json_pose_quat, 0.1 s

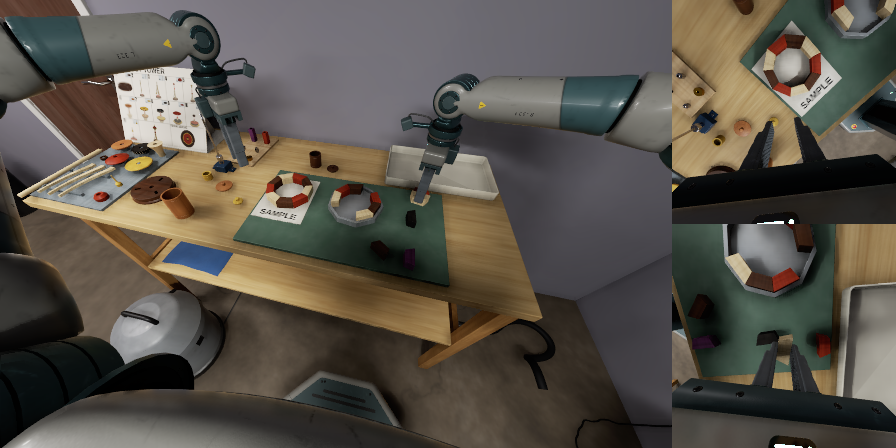R 657 -120 89, -1 0 -100, 97 -26 -1, 23. L 610 389 174, -1 0 -100, -65 -76 1, 39. Camera 132 17 520, 64 14 -75, 21 -98 0
{"right": {"position": [0.657, -0.120, 0.089], "rotation": [0.002, -0.793, -0.609, 0.004], "gripper": 0.023}, "left": {"position": [0.610, 0.389, 0.174], "rotation": [0.003, 0.939, -0.344, -0.004], "gripper": 0.039}}

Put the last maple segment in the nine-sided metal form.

{"right": {"position": [0.684, -0.043, 0.090], "rotation": [-0.001, -0.834, -0.552, -0.002], "gripper": 0.000}, "left": {"position": [0.610, 0.390, 0.174]}}
